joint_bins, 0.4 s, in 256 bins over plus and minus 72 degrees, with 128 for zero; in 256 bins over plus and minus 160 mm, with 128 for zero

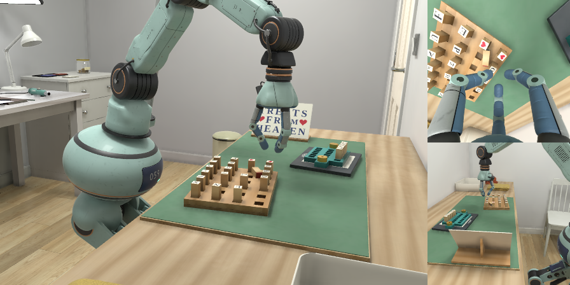R joints 28 27 80 5 63 -39, 481 -260 108, 0 -1 -100, 99 16 0, 25, tips 0 -21 146, 17 10 147, -18 10 146. Torso joints 155. Base. Camera 652 -1195 345, -31 92 -24, 94 33 3

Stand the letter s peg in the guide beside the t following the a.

147 129 130 133 128 159 45 128 128 128 128 128 128 128 128 128 128 128 128 128
